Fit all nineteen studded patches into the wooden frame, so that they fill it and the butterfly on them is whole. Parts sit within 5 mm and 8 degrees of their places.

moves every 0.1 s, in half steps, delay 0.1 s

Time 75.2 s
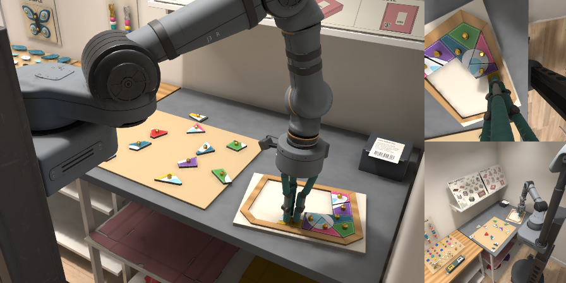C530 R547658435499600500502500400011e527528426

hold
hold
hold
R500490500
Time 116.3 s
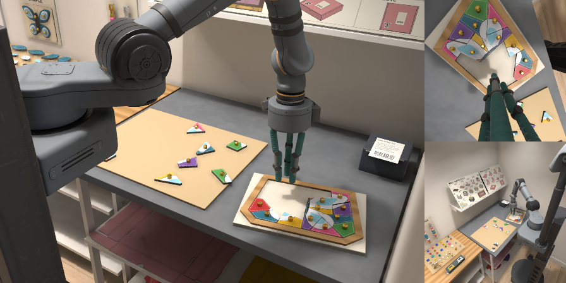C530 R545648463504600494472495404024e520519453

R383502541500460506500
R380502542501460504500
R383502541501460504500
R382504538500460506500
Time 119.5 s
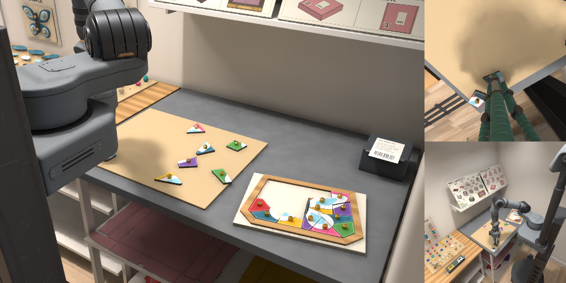C530 R424658506500600498593500462024e427525501

hold
R500500500
hold
hold
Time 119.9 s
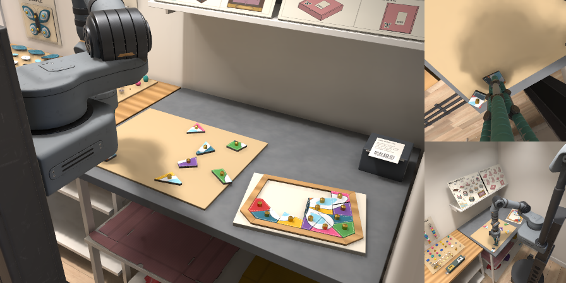C530 R424658506500600498593500462012e428525501

hold
hold
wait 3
Re496500505
R498500499e492496510
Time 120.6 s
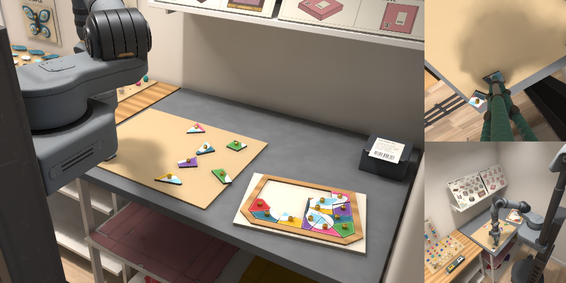C530 R424658506500600498593500462011e427525501

Re489498515
R500502500e486500523
hold
hold
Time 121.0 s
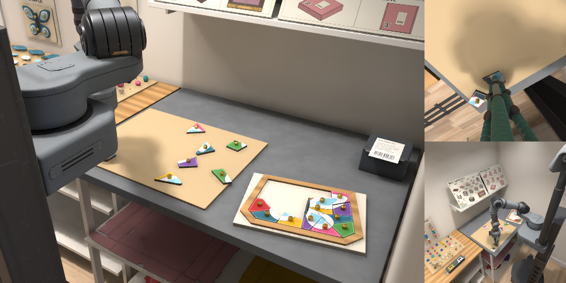C530 R424658506500600499593500462011e425524505

hold
hold
hold
hold
hold
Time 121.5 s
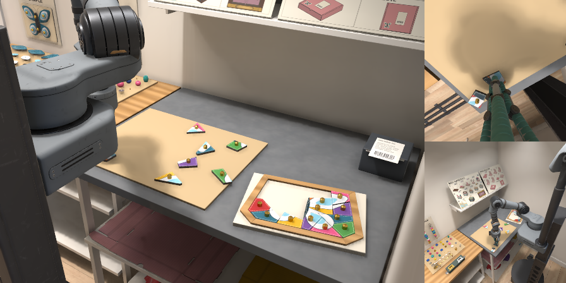C530 R424658506500600499593499462011e425524505

hold
Re475510599
hold
Re479510582
hold
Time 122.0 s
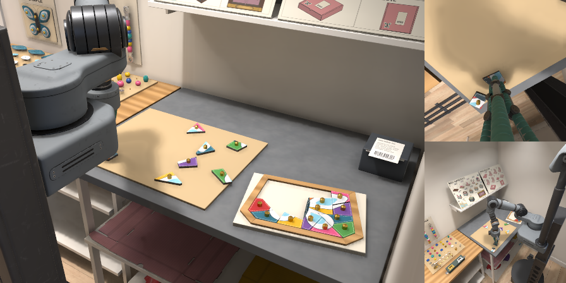C530 R425658507499600498593500462011e425525513

R494502487
Re503506511
hold
hold
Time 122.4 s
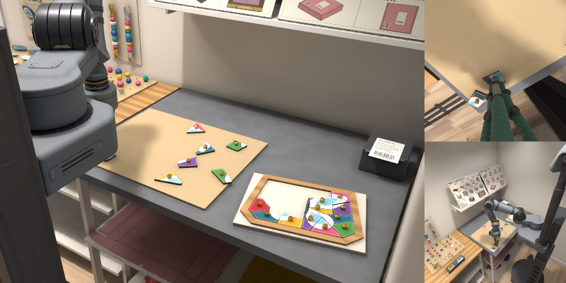C530 R424658506500600499593500462011e423526519

Re508500496
hold
Re508500490
R501502503e507498485
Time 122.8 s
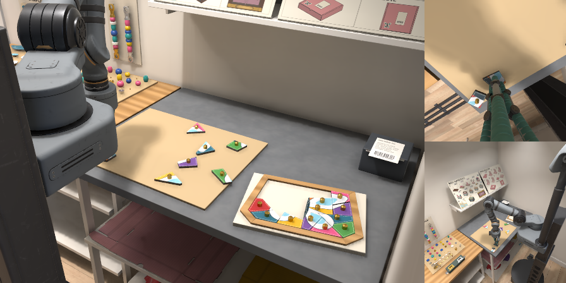C530 R424658506500600498593500462011e425526519

Re504498480
R502502501
R502492501e500490481
R503476499501502498500e494472473
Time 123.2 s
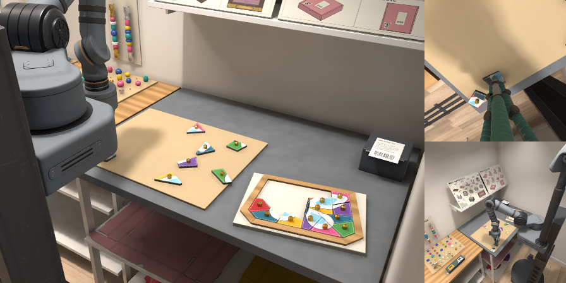C530 R424658506500600498593500462011e426525516

R510460495501508498500
R526452485500518500500
R553454475500534500500e549454453
R582466464500552500500e577464446
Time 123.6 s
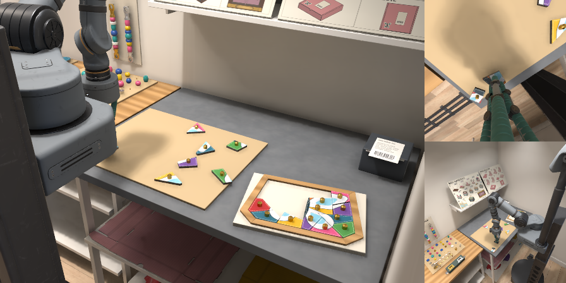C530 R428649504500600499588500453011e428517509

R598480453500566500500
R608492448498574499500
R613498447498576499500
R612502449499576497500
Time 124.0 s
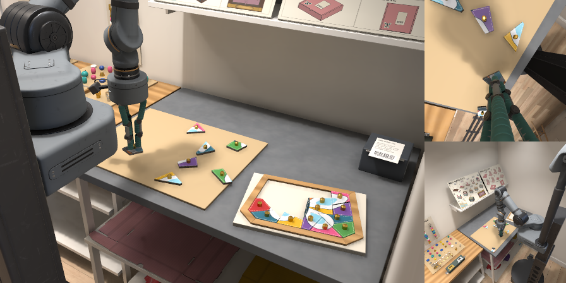C530 R450645494499600499554500416011e449511497

R613500447499576497500
R613500447501576498500
R613500447500576500500
R611500446498576499500
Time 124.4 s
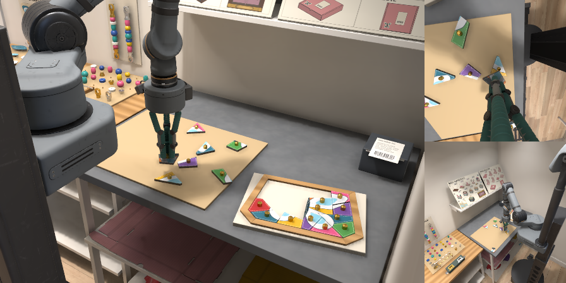C530 R475645482499600500498500400011e472511483

R613500447499576497500e553508436
R612500449501576498500e540512437
R608500448501574498500e546516446
R610500444498574499500e556514451
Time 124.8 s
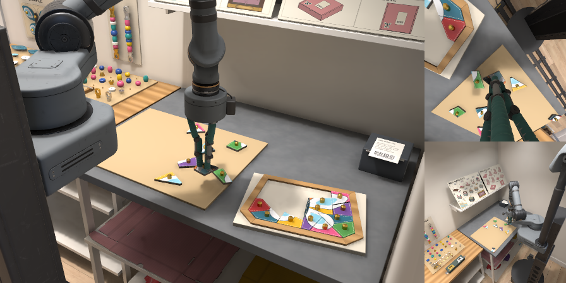C530 R499645470499600500442499418011e484513468

R613500445498576499500e561514455
R613500447501576498500e564518454
R612498449501576498500e557520456
R612498449501576498500e552530458
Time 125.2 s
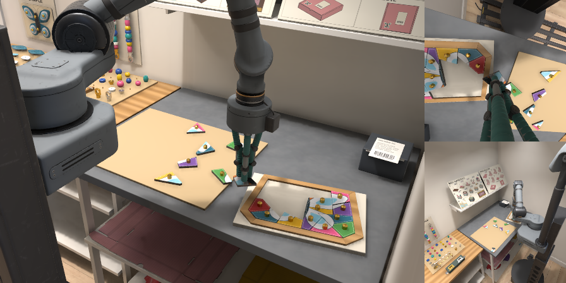C530 R524646458498600500407499464011e498516458

R608504450501572498500
R598512453499566497500
R580524462499554497500
R552534477501536498500
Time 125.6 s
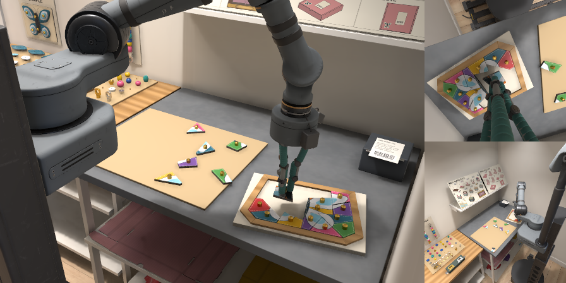C530 R547647447498600500401498516011e511524449

R527536490501518498500
R509530497
R502518501499500497500
hold
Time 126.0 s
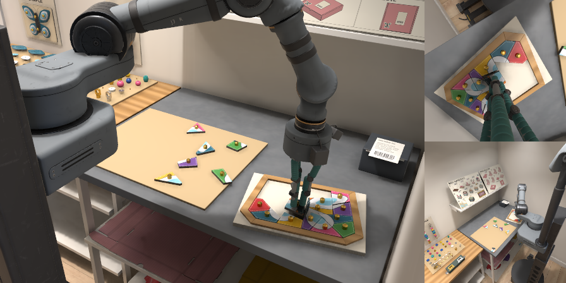C530 R552655445498600501404498528011e517532446

hold
hold
R499502502502502501500
R499506504503508499500
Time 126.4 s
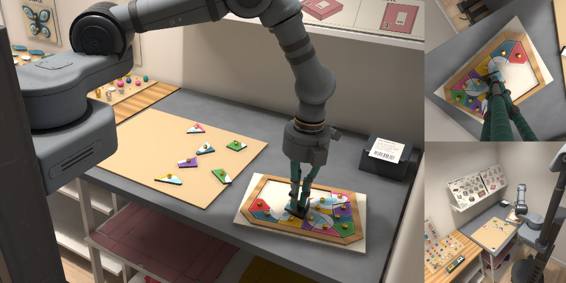C530 R552655445499600501404499529011e517533446

R501508503501508498500
R499508502500504500500
R500508500
R500508500
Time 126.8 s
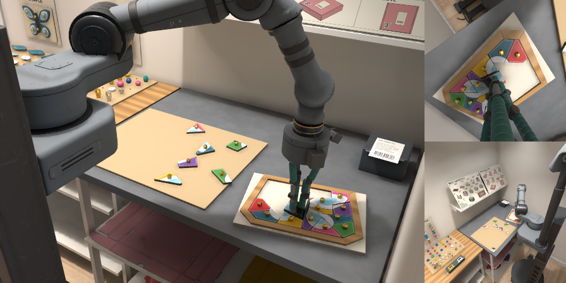C530 R552657446499600501406499533011e517534446

R501506498
R502504494
R503502492
R501502496
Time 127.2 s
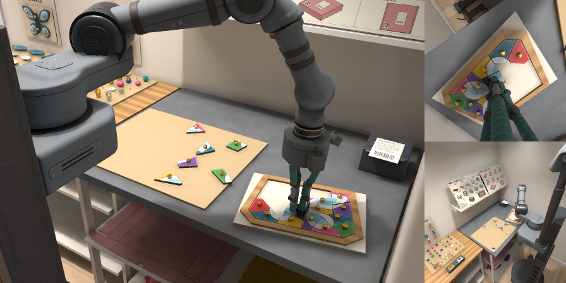C530 R552658445499600501406499533011e517535446

R501502498
hold
hold
R500502500500500500510
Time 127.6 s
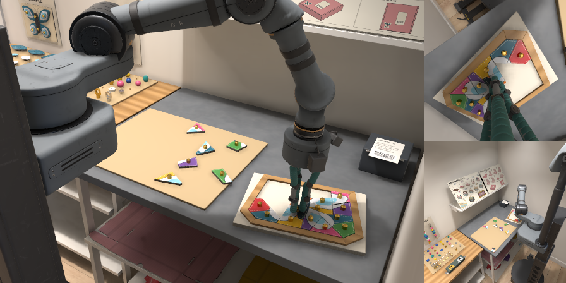C530 R553658445499600501406499533011e518535445

R500502500500500500508
hold
hold
R500494500
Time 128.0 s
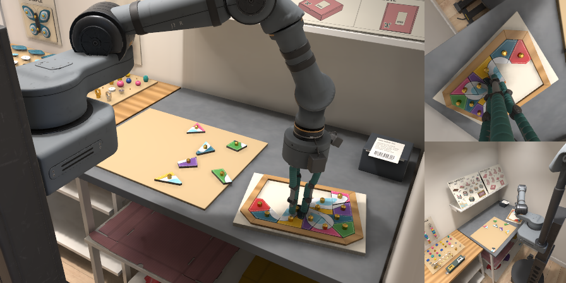C530 R553658445499600501406499533019e518536445

R498480499
R490466505
R477460518500498500500
R456464536500496500505
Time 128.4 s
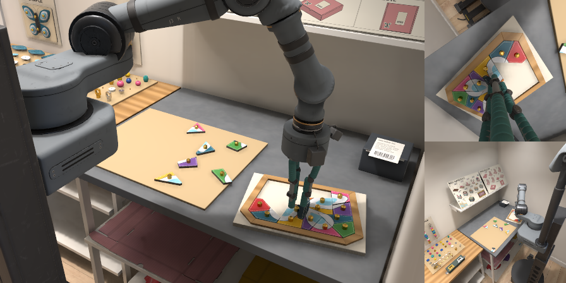C530 R551653445500600501405499533019e516532446

R431476555499494502500
R415488566499492502500
R408496573500492500500
R405500576500492500500
